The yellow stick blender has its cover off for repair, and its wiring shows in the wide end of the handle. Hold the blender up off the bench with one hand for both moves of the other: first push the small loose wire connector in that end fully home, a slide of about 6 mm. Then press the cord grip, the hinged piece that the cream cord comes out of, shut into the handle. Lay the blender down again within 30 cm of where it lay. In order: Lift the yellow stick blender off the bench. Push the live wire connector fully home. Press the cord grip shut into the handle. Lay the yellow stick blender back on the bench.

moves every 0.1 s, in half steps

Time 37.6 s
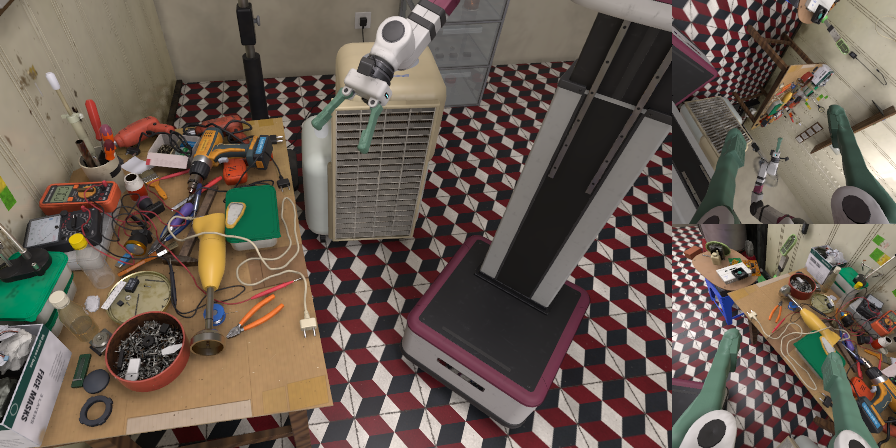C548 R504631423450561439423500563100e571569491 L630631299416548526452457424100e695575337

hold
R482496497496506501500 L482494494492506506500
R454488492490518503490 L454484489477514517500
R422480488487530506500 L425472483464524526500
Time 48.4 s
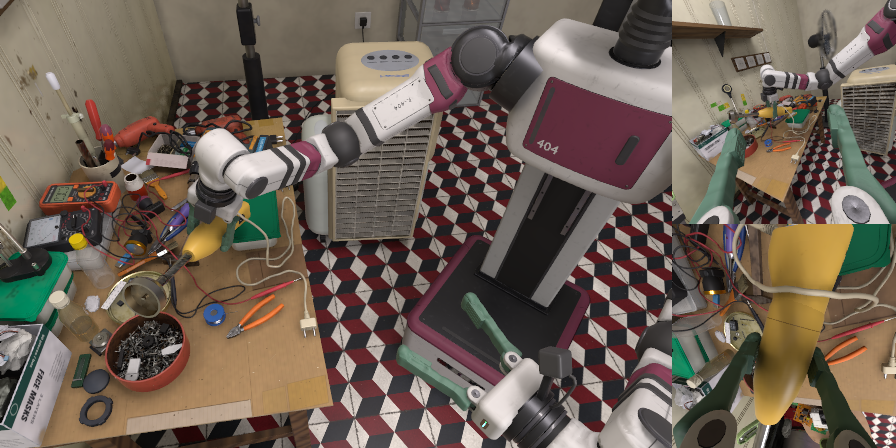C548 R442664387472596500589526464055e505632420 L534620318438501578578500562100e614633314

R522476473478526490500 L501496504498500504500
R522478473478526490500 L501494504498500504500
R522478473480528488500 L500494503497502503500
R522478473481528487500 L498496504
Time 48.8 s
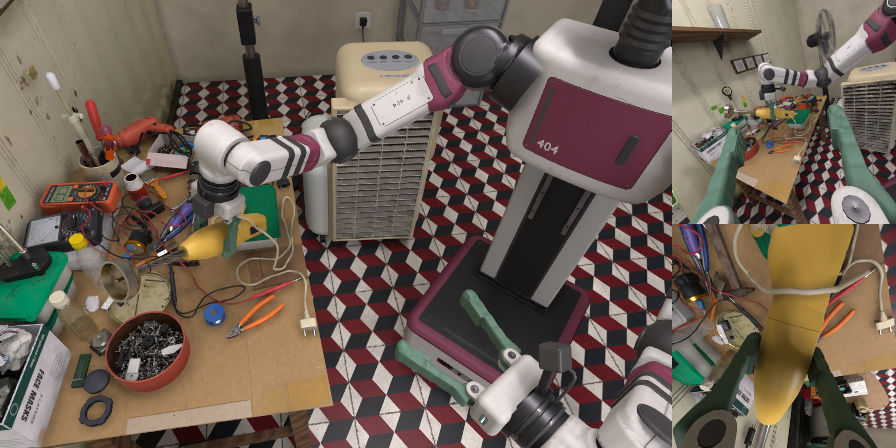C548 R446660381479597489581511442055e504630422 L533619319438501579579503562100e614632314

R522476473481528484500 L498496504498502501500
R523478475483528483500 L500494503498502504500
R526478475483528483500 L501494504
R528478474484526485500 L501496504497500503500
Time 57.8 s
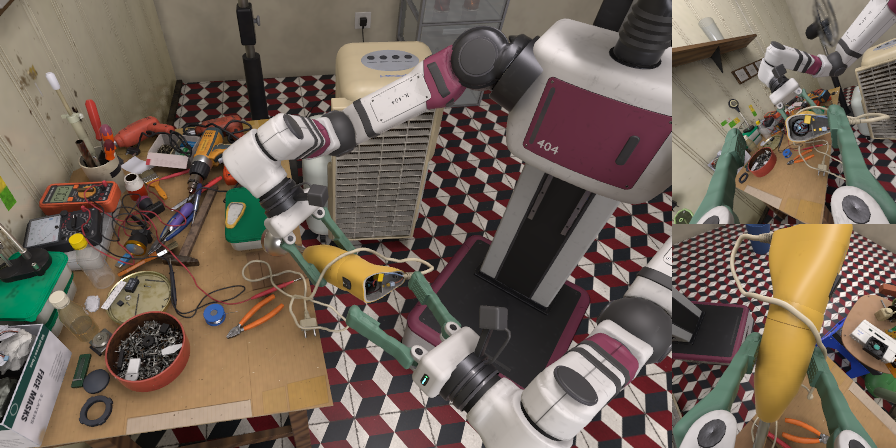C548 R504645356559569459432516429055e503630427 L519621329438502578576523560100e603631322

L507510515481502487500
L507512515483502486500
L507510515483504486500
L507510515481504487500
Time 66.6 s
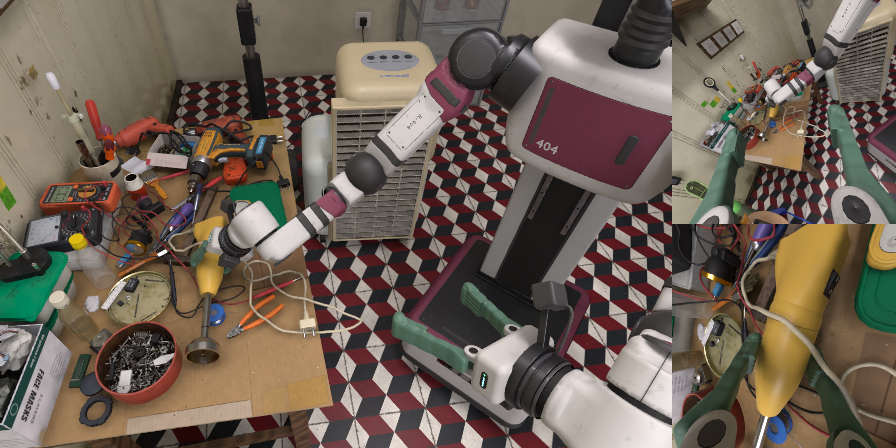C548 R434694394443581516582555512054e518646416 L533614320444533576583523551100e608624313

R502506524501502492500
R501510517
R502510514502502493500
R502510512
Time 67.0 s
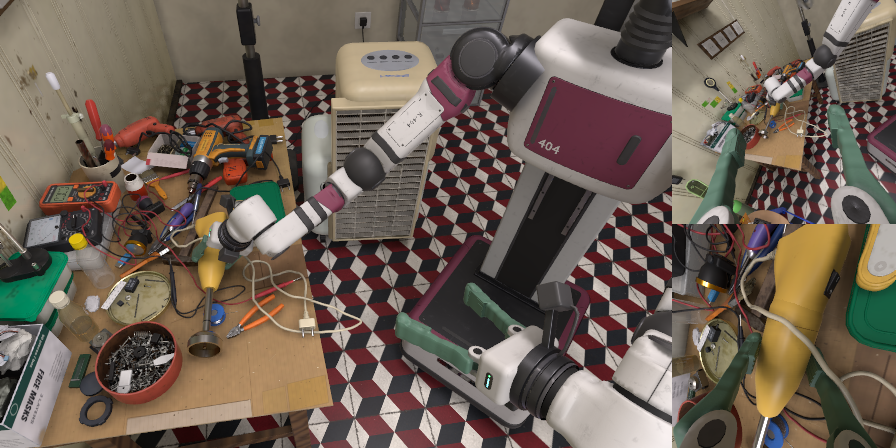C548 R434694397446582516584553512054e517645418 L533614320444533576583523551100e608624313

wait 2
R501510504
hold
L496502501
L494502502
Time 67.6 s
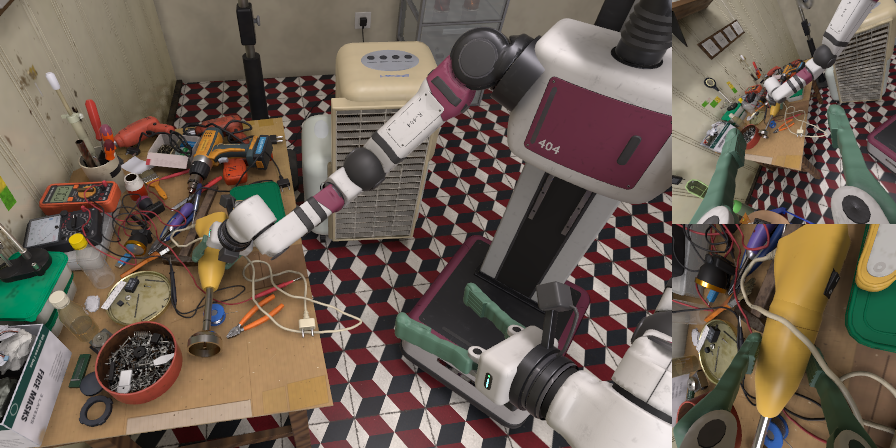C548 R434694397446582517584553512053e517645418 L533614320444533576583523551100e608624313

hold
hold
R501512504500500497510
R500512506500500497509
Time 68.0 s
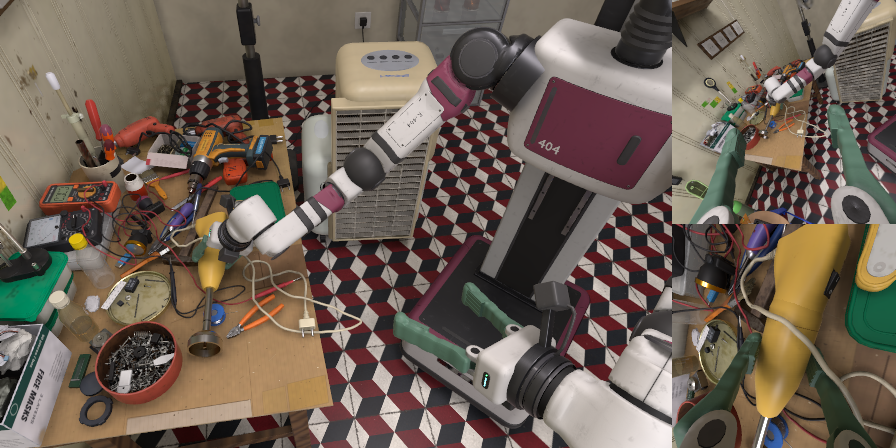C548 R434694397445582516584553512054e517645418 L533614321444532576583523551100e608624313

hold
R498502501
R503504503500500497510 L500500500
R507498502
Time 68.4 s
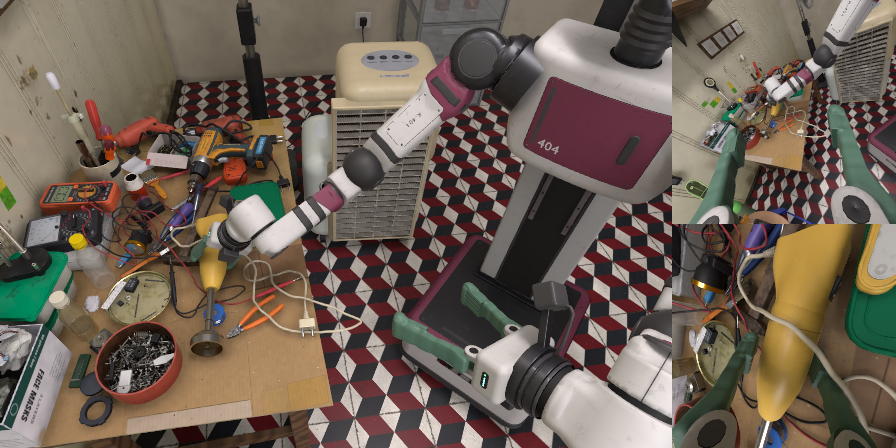C548 R434695397446583516584552512062e517645418 L533615321444533576583523551100e607624313

R513488502 L498500501
R521466503
R532444507
R539434506
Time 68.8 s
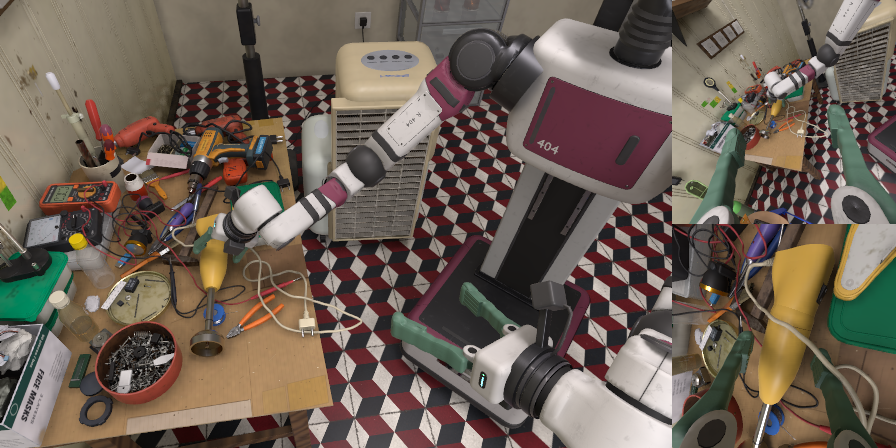C548 R439688398447583516585552512072e519648424 L532615321444533576583523551100e607624313

R539434506
R534444506
R526454506
R520466504
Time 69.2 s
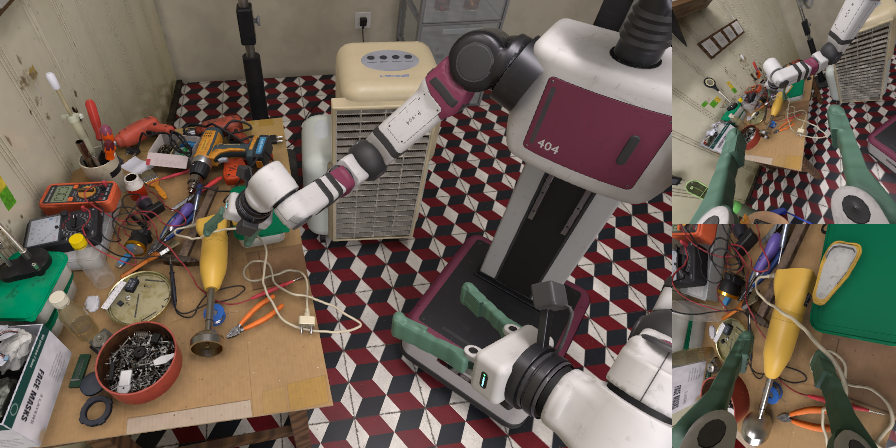C548 R447675400446583516584552512072e519649429 L532615321444533576583523551100e607624313

R513476502
R507488502
R503496500
hold
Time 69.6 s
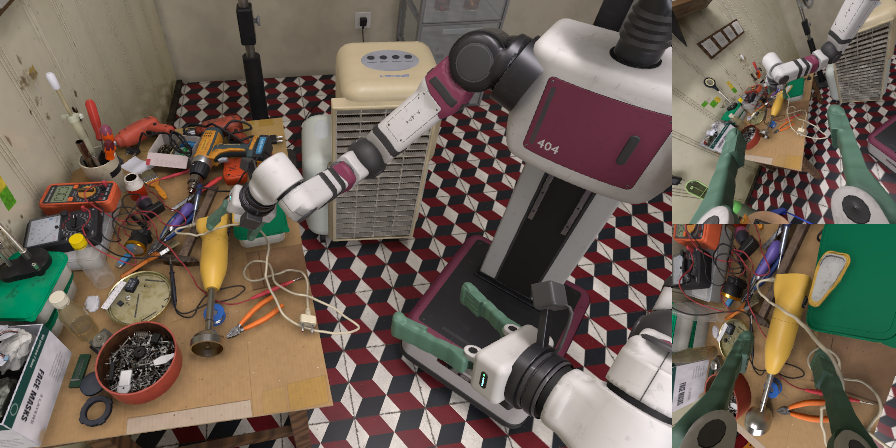C548 R448672400447583516585552512072e519648430 L532615321444533576583523551100e607624313

hold
hold
hold
hold
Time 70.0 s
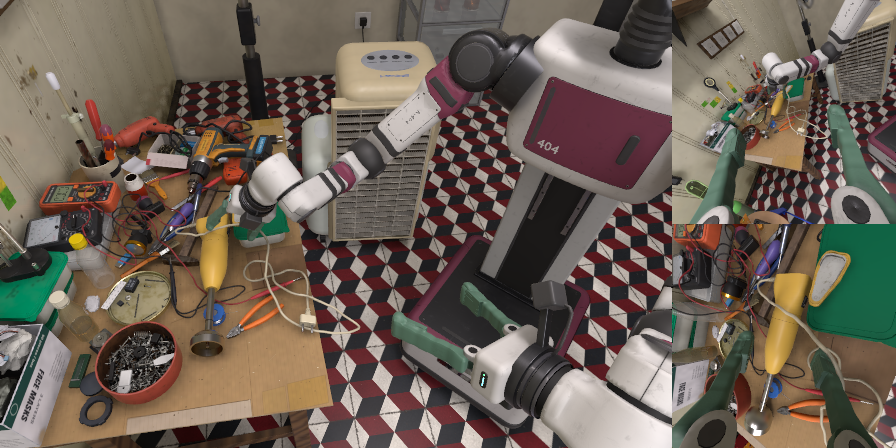C548 R448672400447583517585552512072e519648430 L532615321444533576583523551100e607624313

hold
R496492498
R487484498
R479474497
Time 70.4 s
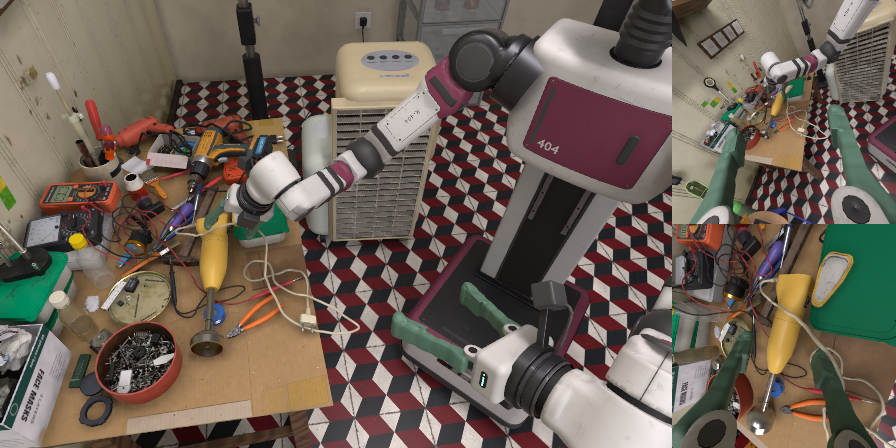C548 R447670399447583516585552512072e518647429 L532615321444533576583523551100e607624313

R473464496
R478456495
R485452497500500500513
R492450499
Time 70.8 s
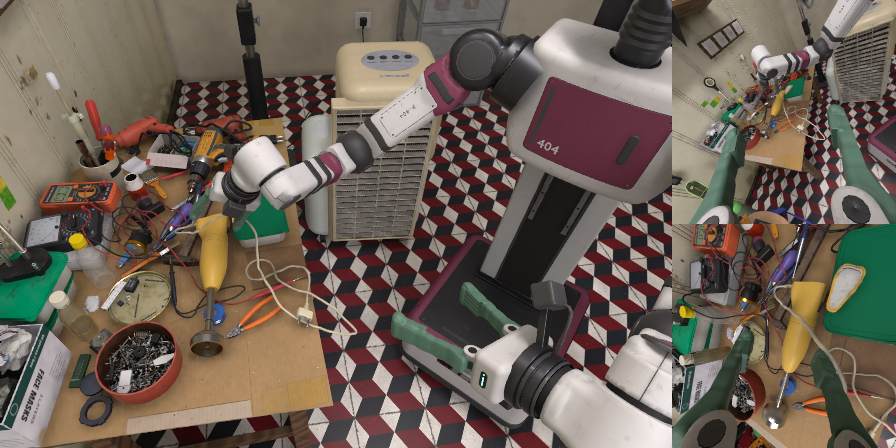C548 R442662399447583516585552512072e512642427 L532615321444533576583523551100e607624313

R494450500501500502528
R497456500
R497462500
R499472498
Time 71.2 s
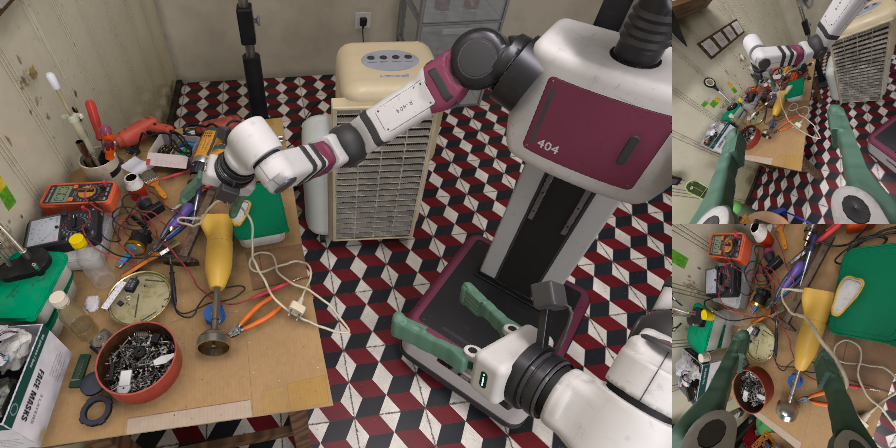C548 R441652399447583517585552512085e508637426 L532615321444533576583523551100e607624313

R500482500
R500492500
hold
R500500500
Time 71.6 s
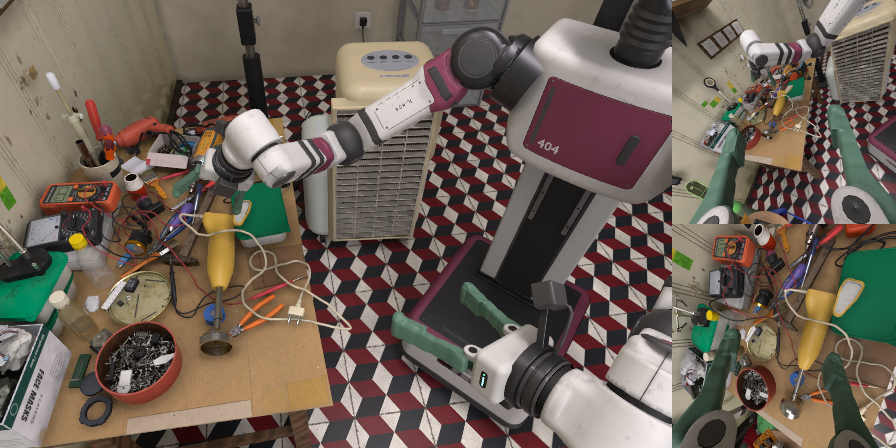C548 R441649399447583517585552512100e507636426 L532615321444533576583523551100e607624313

hold
hold
hold
hold
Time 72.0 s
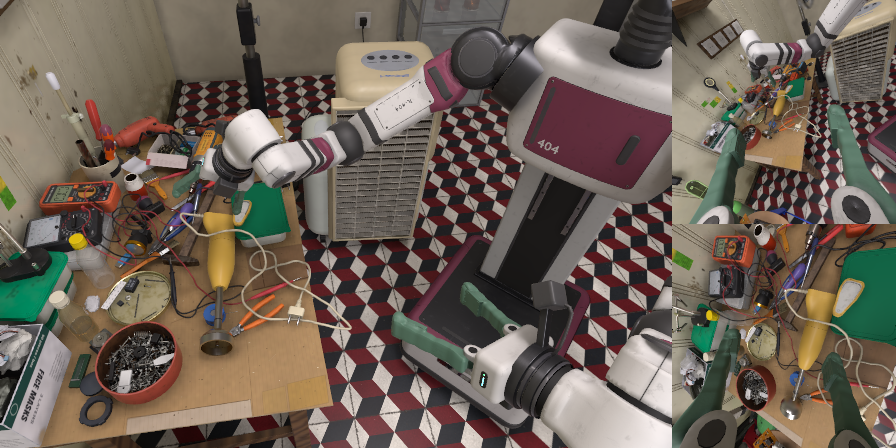C548 R441649399447583517585552512100e507636426 L532615321444533576583523551100e607624313

hold
hold
hold
hold
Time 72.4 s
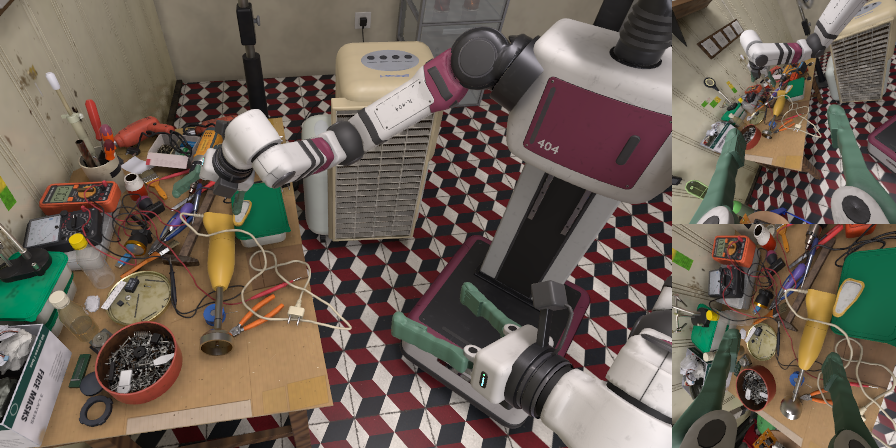C548 R441649399447583517585552512100e507636426 L532615321444533576583523551100e607624313

hold
hold
hold
hold
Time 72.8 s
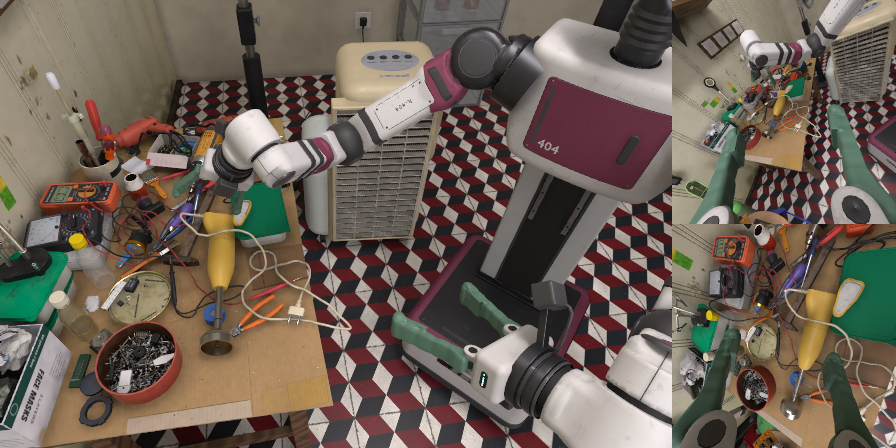C548 R441649399447583517585552512100e507636426 L532615321444533576583523551100e607624313

done
